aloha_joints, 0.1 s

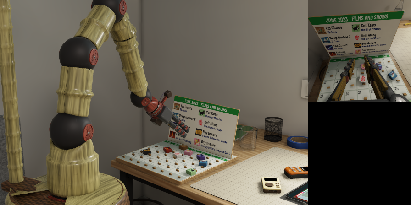R joints -8 14 30 109 -140 27 -22, 697 11 126, 74 -19 -65, -25 -97 0, 33. Torso joints 120. Base. Camera -1054 -1011 785, 81 53 -26, 55 -84 -1
[-0.136, 0.249, 0.524, 1.903, -2.442, 0.466, -0.384, 0.25, 0.120, 0.000, 0.000, 0.000]

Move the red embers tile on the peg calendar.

[-0.213, 0.353, 0.438, 1.888, -2.127, 0.487, -0.546, 0.28, 0.120, 0.000, 0.000, 0.000]
